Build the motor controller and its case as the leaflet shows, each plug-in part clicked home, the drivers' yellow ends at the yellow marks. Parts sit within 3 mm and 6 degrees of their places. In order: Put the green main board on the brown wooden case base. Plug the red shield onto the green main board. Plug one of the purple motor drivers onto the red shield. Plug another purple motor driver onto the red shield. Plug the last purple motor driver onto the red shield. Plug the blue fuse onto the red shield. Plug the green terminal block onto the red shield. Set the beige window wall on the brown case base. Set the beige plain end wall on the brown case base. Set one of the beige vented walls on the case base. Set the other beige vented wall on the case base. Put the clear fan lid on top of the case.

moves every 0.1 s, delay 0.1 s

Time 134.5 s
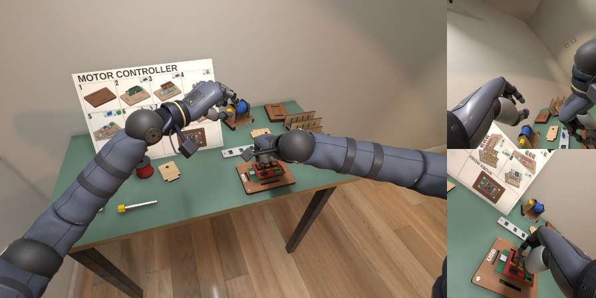C545 R526627359498600509478490597000t515537623i516558625m507545563r490543556l478541551e609579302 L504581363558564549451577458005t515468624i515438626m506456574r490460566l479461560e412605282 E486546

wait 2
R501506499t503523491i504475489
R500500500t502516494i503482493
R499499500t501505498i501494498
R499498499t500499500i499501500
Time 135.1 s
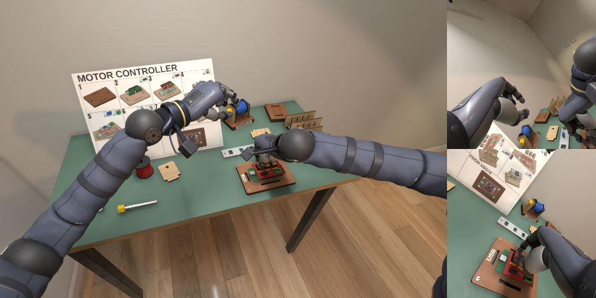C545 R526627359498600508478492597000t515536624i517558626m507545563r490543556l478541551e609579302 L504581363558565549451576458005t515468624i515438626m506456574r490460566l479461560e412605281 E486546

Rt500498500i499502500
Rt500497500i499503500
Rt500496500i499503500
Rt500496500i499503499m500498503r500499502l500499504
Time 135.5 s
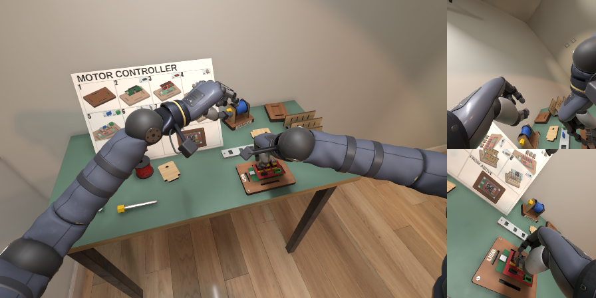C545 R526627358498600508478492597004t514534624i516561626m507545563r490543556l478541551e609579302 L504581363558565549451576458005t515468624i515438626m506456574r490460566l479461560e412605281 E486546

Rm500499504r500498506l500499503
R500498500t501498501i500501500m500499508r500499504l501498506
R500490500r500499503l501500503
R501482503i500501500m499500507r500499506l501499505
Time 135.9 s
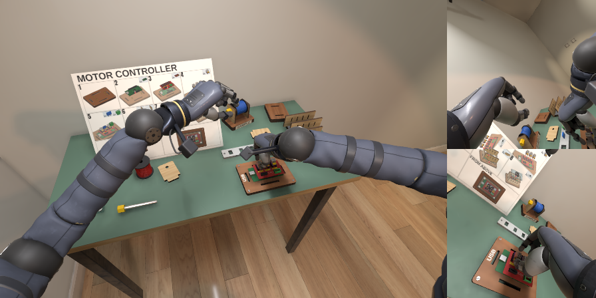C545 R526626358498600508478492597009t514530624i515564625m507543567r490541561l478540555e609579302 L504581363558565549451576458005t515468624i515438626m506456574r490460566l479461560e412605281 E486546

R505479517t500505499i500495499m499500503r500499504
R509481534499501500500t500501500i500499500m500500502r500500502l500500502e496489508
R511489544499502500500i500499500m500500501r500500501l500500501e493492510
R512499547499502500500e490496511
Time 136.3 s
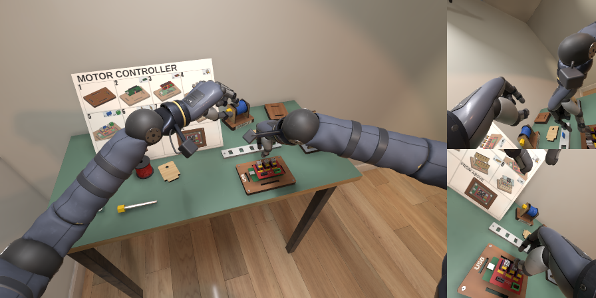C545 R528618366498600508478492597006t515532624i515562625m506543573r490540565l479539559e608575304 L504581363558564549451576458005t515468624i515438626m506456574r490460566l479461560e412605281 E486546

R512508545
R510514539500501500500
R506519524500501500500
R503520510
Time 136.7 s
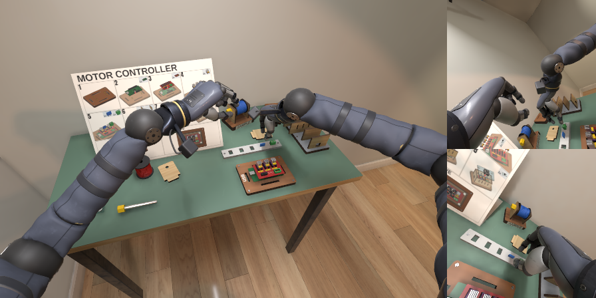C545 R533621385499600506480494598008t515531624i515563625m506543574r490540566l478539560e603575309 L504581363558565549451576458005t515468624i515438626m506456574r490460566l479461560e412605281 E486546

R501513502 L501500499
R500504500
hold
hold
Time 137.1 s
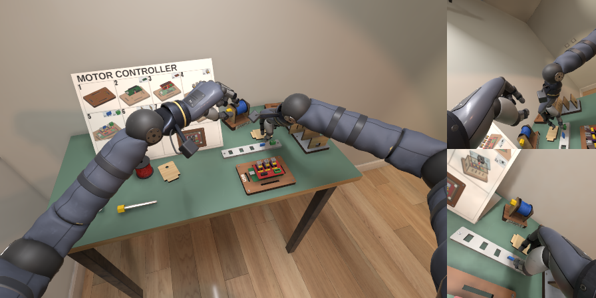C545 R534626388498600506481494598008t515531624i515563625m506543574r490540566l478539560e602577309 L504581363558565549451576458005t515468624i515438626m506456574r490460566l479461560e412605281 E486546

hold
hold
R500510499501500500500
R499519499503500500500
R499521500
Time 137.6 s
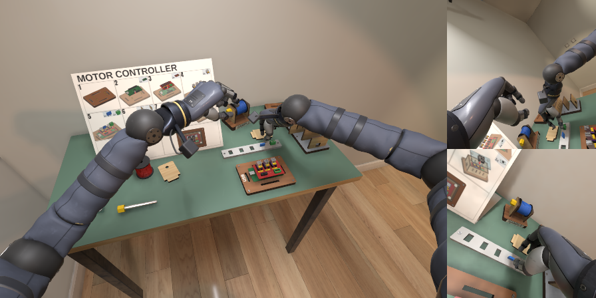C545 R534628388499600507481493598008t515531624i515563625m506543574r490540566l478539560e602578309 L504581363558565549451576458005t515468624i515438626m506456574r490460566l479461560e412605281 E486546

R499516501t500504500i500497500
R500510501t500505500i500496500
R500505500t500505500i500496500
Rt500505500i500496500
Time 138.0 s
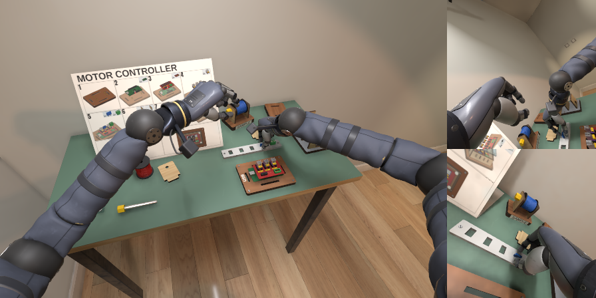C545 R533635388499600509481491598004t515533625i516561625m506543574r490540566l478539560e601581308 L504581363558565549451576458005t515468624i515438626m506456574r490460566l479461560e412605281 E486546

Rt500505500i501496500
Rt500505500i501495500
Rt500505500i501495500
Rt500501499i500499499
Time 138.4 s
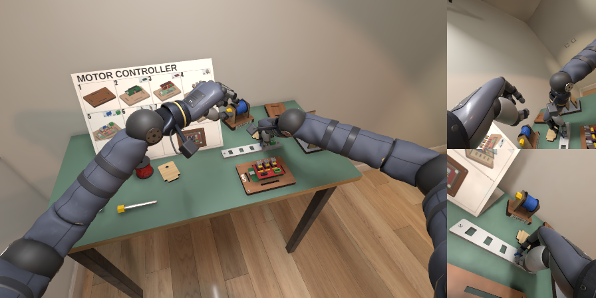C545 R533635388499600509481491598000t515538625i516557625m506543574r490540566l478539560e601581308 L504581363558565549451576458005t515468624i515438626m506456574r490460566l479461560e412605281 E486546

Rt501506498i501495498m500500499r500500499l501500499
Rt501510496i501491496m500500497r500500497l501500497
Rt501512496i501489496
Rm500500497r500500497
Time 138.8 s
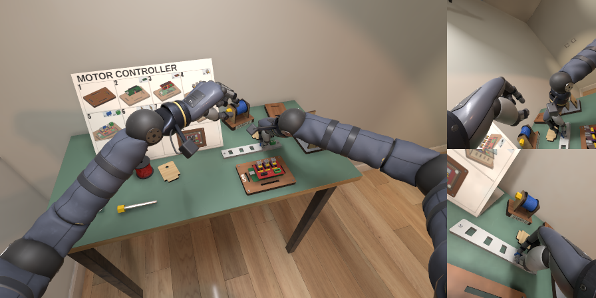C545 R533635388499600509481491598000t515540624i516556625m506543573r490540565l479539559e601581308 L504581363558565549451576458005t515468624i515438626m506456574r490460566l479461560e412605281 E486546

Rm500500497r500500497l501500497
R500498500m500500497
R500490500m500500497r500500497
R500480497m500500497r500501497l500500498
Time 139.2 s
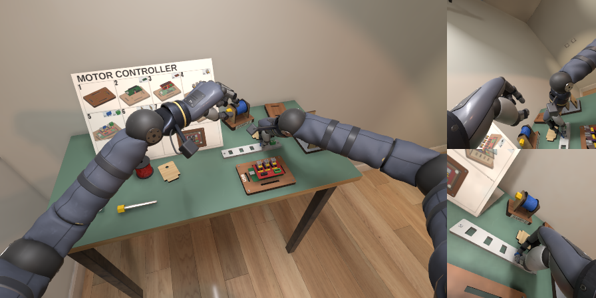C545 R533635388499600509481491598000t515540624i516555625m506544569r490540561l479539555e601581308 L504581363558565549451576458005t515468624i515438626m506456574r490460566l479461560e412605281 E486546

R499472487
R497468476m500500497r500501498l500500498
R496473465499500500500e515485492
R496482457e516489489
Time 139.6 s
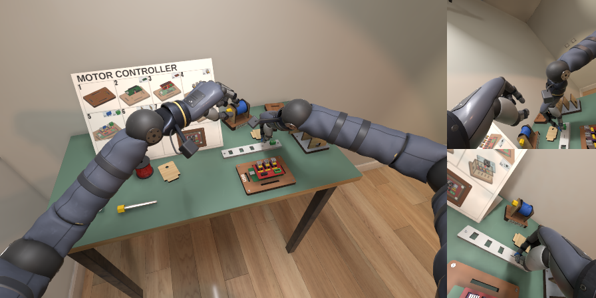C545 R533624382498600509481491598000t515540624i516555625m506544566r490541558l479539553e604578307 L504581363558565549451576458005t515468624i515438626m506456574r490460566l479461560e412605281 E486546

R496490453m500501498r500501499l500501499e515494487
R495498451498500500500
R496505455
R496512461r499501499l500501499
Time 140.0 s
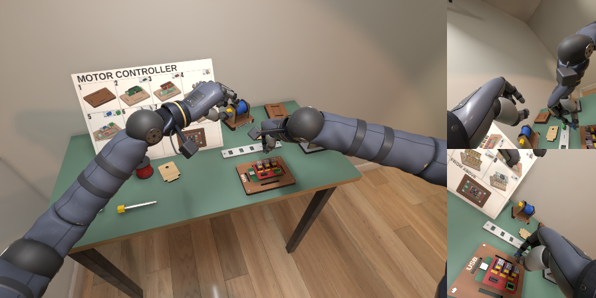C545 R531619365498600509481491598000t515540624i516555625m506544564r490541557l479540552e611574301 L504581363558564549451576458005t515468624i515438626m506456574r490460566l479461560e412605281 E486546

R497516475
R498516489
R499511497
R500504499
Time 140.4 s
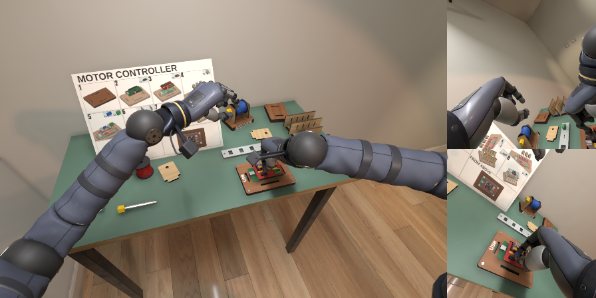C545 R529625351498600507481492598000t515540624i516555625m506545563r490542556l478541551e613577298 L504581363558565549451576458005t515468624i515438626m506456574r490460566l479461560e412605281 E486546

hold
hold
hold
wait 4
R500500500499502500500t502516494i503485494r500501500l500501500
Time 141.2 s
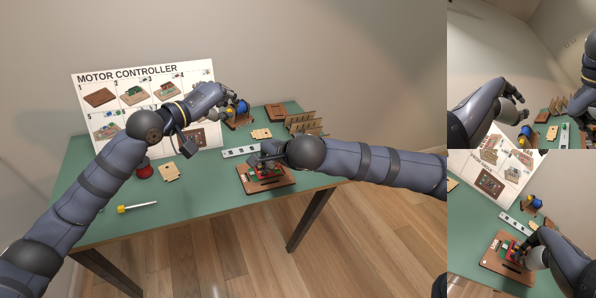C545 R529626351498600507481493598000t515540624i516555625m506545563r490542556l478541551e613577298 L504581363558565549451576458005t515468624i515438626m506456574r490460566l479461560e412605281 E486546

R499501500498504500500t502518493i503484493
R499503500500503500500i503483493m500500499
R500504499502501500500
R501505499502500500500
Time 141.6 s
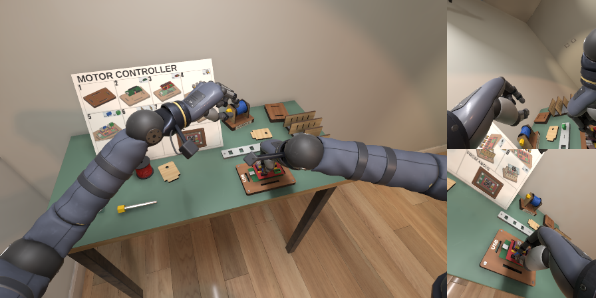C545 R529626351498600506484494599000t515541624i516555625m506545563r490543556l478542551e612578299 L504581363558565549451576458005t515468624i515438626m506456574r490460566l479461560e412605281 E486546

R501505499502500501500
hold
hold
hold
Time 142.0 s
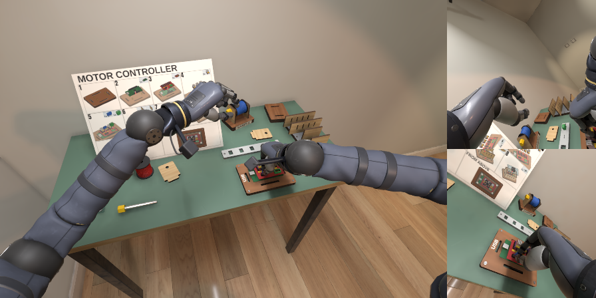C545 R529627351498600509485491598000t515541624i516555625m506545563r490543556l478542551e612579298 L504581363558564549451576458005t515468624i515438626m506456574r490460566l479461560e412605281 E486546

R501506498502500500500t504525488i505476488
R501508498503500500500t505528486i506473486
R501507498t505528486
R501507499i506472485
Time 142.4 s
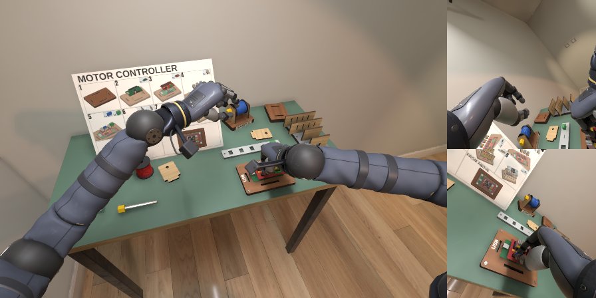C545 R529628351497599512484487598000t515542624i516555625m506545563r490543556l478542551e613579298 L504581363558564549451576458005t515468624i515438626m506456574r490460566l479461560e412605281 E486546

hold
hold
R501510499 L500500501
R502513500
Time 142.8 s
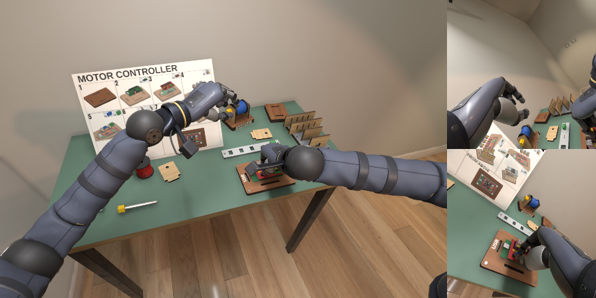C545 R529628351497599513484487598000t515542624i516555625m506545563r490543556l478542551e613579297 L504581363558564549451576458005t515468624i515438626m506456574r490460566l479461560e412605281 E486546

R502513499
hold
hold
R501505500t504524488i505474487
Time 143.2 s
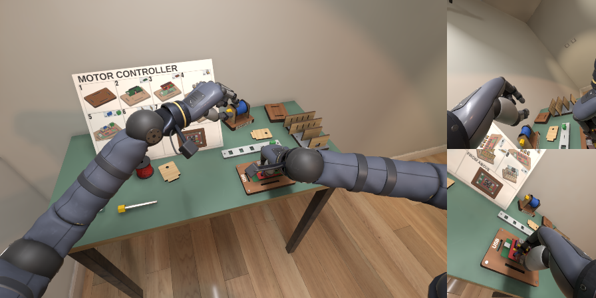C545 R530629351497599513485486598000t515542623i516555625m506545563r490543556l478542551e613580297 L504581363558564549451577458005t515468624i515438626m506456574r490460566l479461560e412605282 E486546

R500501500t503517493i503482492
R500500500t501506498i501494498
R500500499t500499500i500501500
R500500499500500500500t500498500i500502500
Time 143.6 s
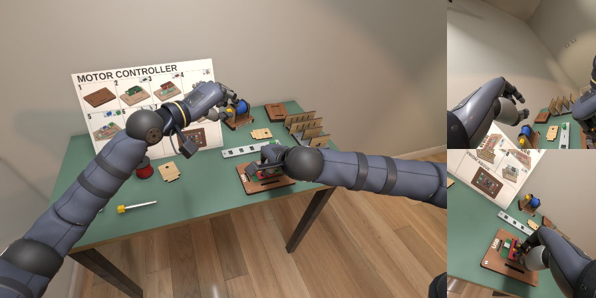C545 R529629351497599512484488598000t515541624i516555625m506545563r490543556l478542551e613579297 L504581363558565549451576458005t515468624i515438626m506456574r490460566l479461560e412605281 E486546

R500500499t500497500i500503500
Rt500497500i499503500
Rt500494500i499505500m500499505r500498503l501498502
Ri499505500m500499504r500497504l500499503
